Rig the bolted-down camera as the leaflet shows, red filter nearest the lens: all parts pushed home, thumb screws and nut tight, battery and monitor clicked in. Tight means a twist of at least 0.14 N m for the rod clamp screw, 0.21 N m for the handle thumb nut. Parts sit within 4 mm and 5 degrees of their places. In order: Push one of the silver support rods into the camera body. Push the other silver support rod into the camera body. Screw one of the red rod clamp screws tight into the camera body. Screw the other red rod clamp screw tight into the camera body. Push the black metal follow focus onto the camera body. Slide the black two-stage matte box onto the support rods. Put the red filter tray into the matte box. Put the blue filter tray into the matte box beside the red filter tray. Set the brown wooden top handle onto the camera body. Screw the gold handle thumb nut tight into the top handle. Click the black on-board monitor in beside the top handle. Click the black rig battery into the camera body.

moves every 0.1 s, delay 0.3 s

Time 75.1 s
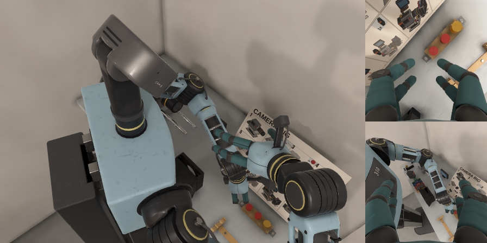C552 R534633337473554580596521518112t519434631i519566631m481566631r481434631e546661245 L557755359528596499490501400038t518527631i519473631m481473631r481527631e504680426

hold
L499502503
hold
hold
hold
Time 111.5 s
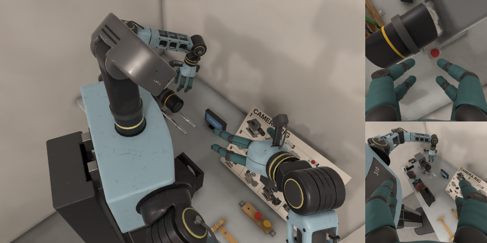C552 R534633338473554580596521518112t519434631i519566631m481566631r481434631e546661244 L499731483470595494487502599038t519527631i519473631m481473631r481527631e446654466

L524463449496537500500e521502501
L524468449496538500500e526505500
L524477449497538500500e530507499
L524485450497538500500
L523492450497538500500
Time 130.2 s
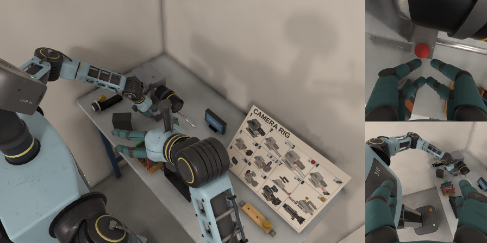C552 R479632343448554566584521549112t519434631i519566631m481566631r481434631e522661259 L461752460518595525580500440016t518515630i519483630m481492628r481508627e384664438

L482501517i500515497
L472500503i500509498
L470498491
L476499481i500499500e482494501
L487500474t499491498i500497501e493496501
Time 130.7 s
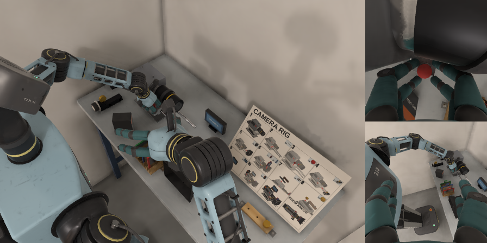C552 R481633343448554566584522549112t519434631i519566631m481566631r481434631e522661259 L464752468518595525580500440019t518518631i519483631m481484631r481518631e387665438

L503501477t500488498
L519501485499500500500t500494499
L528501497t500499500m500499500r500501500
L527500507t500502500i500499500m500498500
L517499516
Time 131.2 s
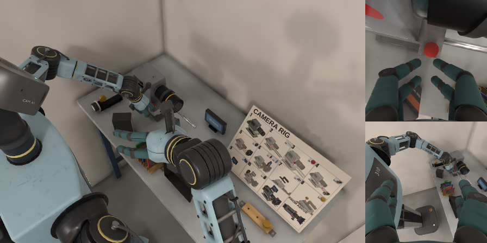C552 R479632342448554566584521549112t519434631i519566631m481566631r481434631e522661259 L457752461519595526580500440019t518518631i519483631m481483631r481517631e381663438

L508499527
L497500527i500512498
L483501517i500515497
L473499503
L471498491i500502500
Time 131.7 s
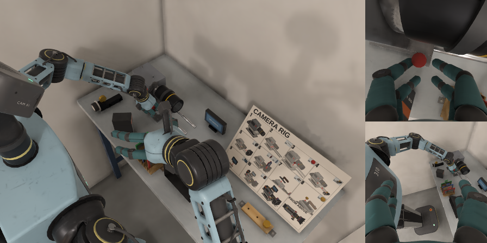C552 R479632342448554566584521550112t519434631i519566631m481566631r481434631e522661259 L464752462518595525581500441031t519518631i519470633m481482631r481518631e388665438

L477499481i500498501
L487500474t499491498i500497501r500499500
L503500477t499489498i500497501
L519501485
L528501497t500499500
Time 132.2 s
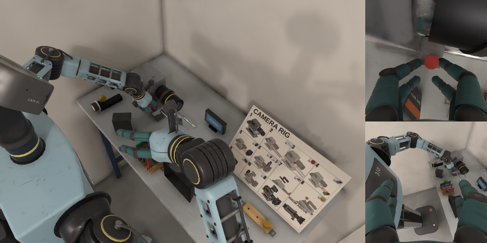C552 R481633343448554566584522549112t519434631i519566631m481566631r481434631e522661258 L460752466519595525580500440026t519527633i519485630m481482631r481519631e381663439

L527500508t500501500
L517499516t500502500
L508498527
L503500527i500512498
L500500518i500515497
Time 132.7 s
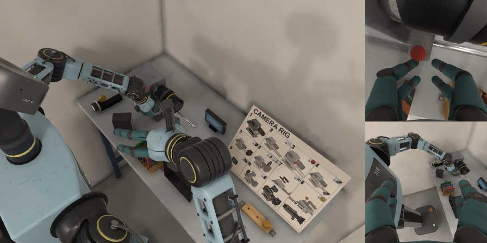C552 R480632343448554566584521549112t519434631i519566631m481566631r481434631e522661259 L463752460517595525581500441023t518517631i519477631m481482631r481518631e386665438

L498499507
hold
hold
Li500501500
L497499501i500499500
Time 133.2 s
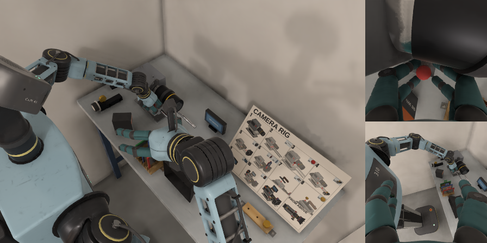C552 R480633343448554566584522549112t519434631i519566631m481566631r481434631e522661259 L465753468518595525580500440019t518519631i519484630m481482631r481519631e388665438

L488499501
L478499499t501500500i500497500
L473500493i500496501
L474500486t500498500i500497501
L483501477
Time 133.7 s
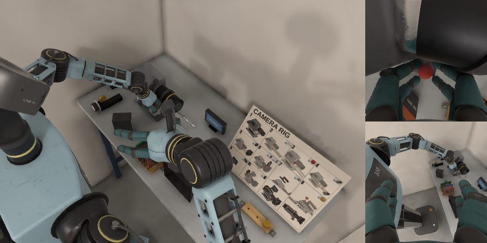C552 R480633343448554566584521549112t519434631i519566631m481566631r481434631e522661259 L464752468519595525580500440017t518519631i519486630m481482631r481519631e387665438

L494501474t499488498
L511501480t499489497
L524501490t500497499
L528500503t500501500e529502499
L523499512t500503501e525501499
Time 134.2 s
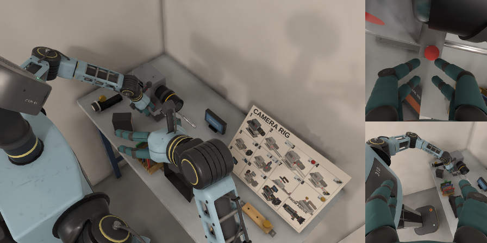C552 R480633342448554566584521549112t519434631i519566631m481566631r481434631e522661259 L458752463519595525580500440024t519522632i519482631m481482631r481519631e380663438

L512498522
L503499529i500508499
L489501522i500515497
L476500510i500513497
L471498496i500506499
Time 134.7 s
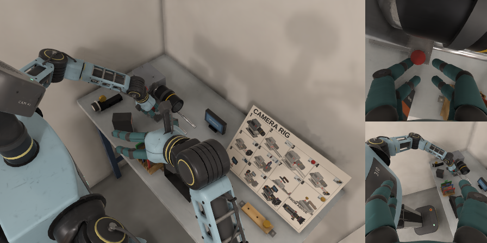C552 R479632342448554566584521550112t519434631i519566631m481566631r481434631e522661259 L464752463518595525581500441032t519518631i519470633m481482631r481519631e388665438

L473498486i500500501
L482500477t499493499i500497501
L495500475t499489498
L512500481t500490497i500497500
L525501490t500498499i500498500
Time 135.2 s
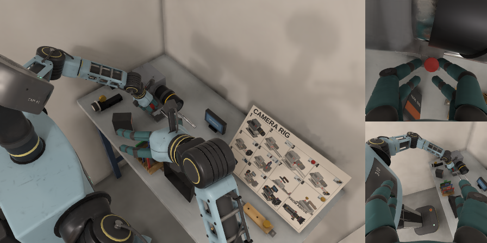C552 R481633343448554566584522549112t519434631i519566631m481566631r481434631e522661258 L460752466519595525580500440026t519528633i519485630m481482631r481519631e382663439

L528500503t500501500
L523500512
L512498521
L503500528i500509499
L489500521i500515498
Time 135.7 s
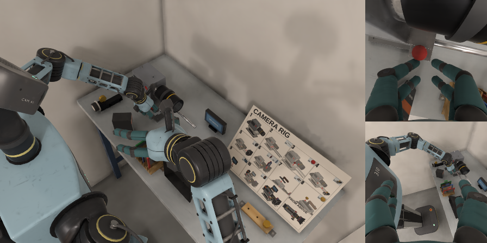C552 R480633343448554566584521549112t519434631i519566631m481566631r481434631e522661259 L462753460518595525580500440022t518517630i519479631m481482631r481519631e385664438

L477500510i500513497
L472498496i500505499
L473498486i500500501
L482499477i500497501
L495500475t500489498
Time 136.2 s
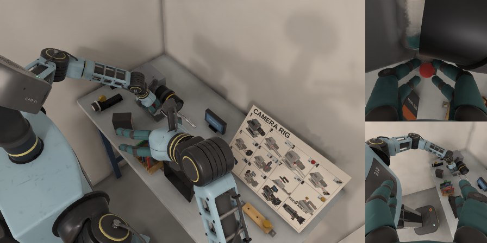C552 R481633343448554566584522549112t519434631i519566631m481566631r481434631e522661259 L463753468519595524580500440019t518519631i519484631m481482631r481520631e386664438

L512500481t500490498
L525501490t500498499
L528500503t500501500i500499500
L523499512
L512498522
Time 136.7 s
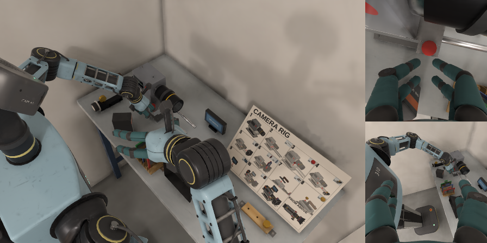C552 R479632342448554566584521549112t519434631i519566631m481566631r481434631e522661259 L458752460519595525580500440019t519517631i519482631m481482631r481519631e381664438

L503499529i500509499
L489501522i500515497
L476500510i500513497e480493503
L472498496i500505499e477491503
L473498486i500500501
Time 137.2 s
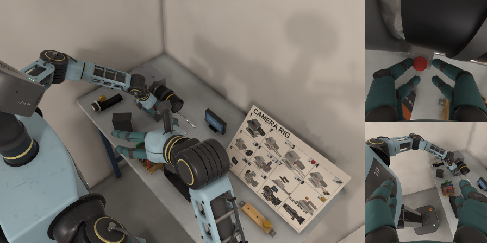C552 R479632342448554566584521549112t519434631i519566631m481566631r481434631e522661259 L464752464518595525581500441031t519518631i519471633m481482631r481519631e388665437

L482500477i500497501
L494500475t499489498
L511501481t499490497i500497500
L525501490t500497499
L528500502t500501500i500499500
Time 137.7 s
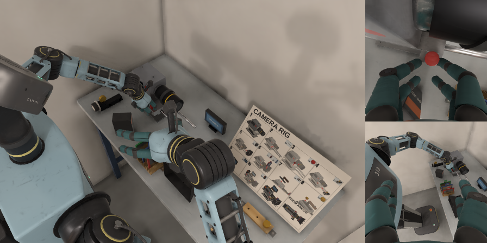C552 R481633342448554566584522549112t519434631i519566631m481566631r481434631e522661258 L459752465519595525580500440026t519527633i519485631m481482631r481519631e381663438

L523499512
L512498521
L505500528i500510499
L500500521i500515498
Li500514497
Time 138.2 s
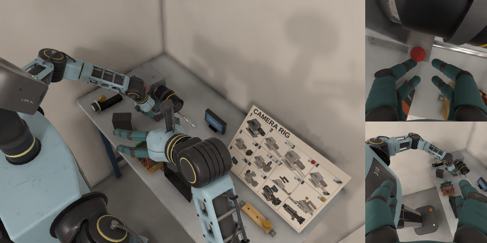C552 R479632342448554566584521550112t519434631i519566631m481566631r481434631e522661259 L463752461517595525581501441028t518518631i519473632m481482631r481519631e386665438

L497498503i500505499
hold
hold
Li500500499
L493499501i500499500
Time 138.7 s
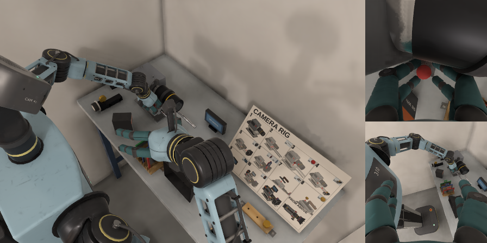C552 R480633343448554566584522549112t519434631i519566631m481566631r481434631e522661259 L465753468518595524580500440018t518518631i519484631m481482631r481519631e388665438

L482499501r500498500
L474499497i500497501
L472500490
L478501481
L488501474t499490498r500500499
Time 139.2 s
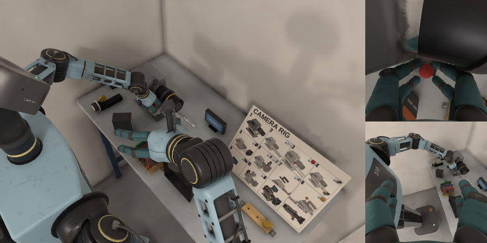C552 R480633343448554566584521549112t519434631i519566631m481566631r481434631e522661259 L463752468519595525580500440017t518518631i519485630m481482631r481520631e387664438

L503501477t499488498i500499500r500501500
L519500485r500501500
L527500497t500499500
L527500507t500502500
L517499516
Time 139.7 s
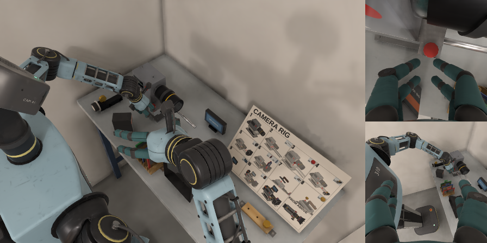C552 R479632342448554566584521549112t519434631i519566631m481566631r481434631e522661259 L457752461519595525580500440020t518518631i519482631m481482631r481518631e380663438

L508499526
L496501526i500513498
L481501516i500515497
L473499502i500509498
L471498491
